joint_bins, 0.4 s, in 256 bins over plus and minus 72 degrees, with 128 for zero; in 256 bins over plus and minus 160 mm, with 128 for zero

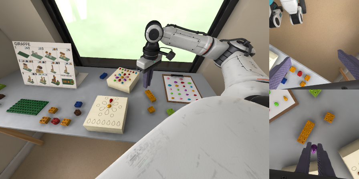R joints 85 70 -73 116 94 -102 38, 390 -330 126, 0 0 -100, -13 99 0, 16. L joints 131 62 -94 111 -59 112 -125, 344 290 298, 0 0 -100, 0 100 0, 128. Torso joints 242. Base. Head -37 46. Camera 134 -49 472, 55 -42 -72, -61 -80 0

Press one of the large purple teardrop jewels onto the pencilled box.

133 96 123 125 128 128 91 0 129 127 129 126 129 129 128 255 123 128 128 128 128 128
